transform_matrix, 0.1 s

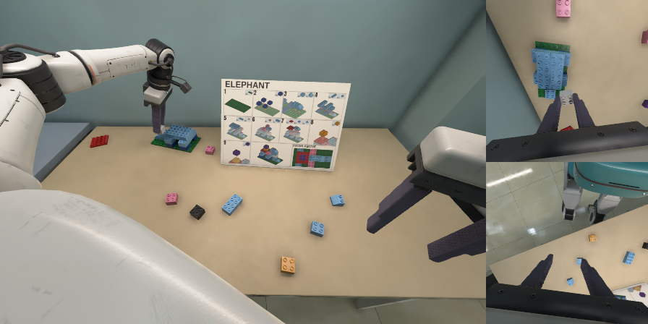R 349 -120 234, 0 0 -100, 0 100 0, 70. L 466 600 107, -17 29 -94, -88 -48 1, 30. Base. Head 30 47. Camera 139 40 504, 60 34 -73, 50 -87 0
right matrix: -1.000 0.000 0.001 0.349 0.000 1.000 0.003 -0.120 -0.001 0.003 -1.000 0.234; gripper: 0.070
left matrix: 0.444 -0.879 -0.173 0.466 -0.830 -0.476 0.292 0.600 -0.339 0.014 -0.941 0.107; gripper: 0.030
base: 0.000 0.000 0.000
head: 0.524 0.813

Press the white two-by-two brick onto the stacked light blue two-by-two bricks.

right matrix: -1.000 0.001 0.000 0.349 0.001 1.000 0.003 -0.120 0.000 0.003 -1.000 0.233
left matrix: 0.287 -0.952 -0.109 0.491 -0.896 -0.307 0.322 0.630 -0.340 0.005 -0.940 0.104; gripper: 0.000
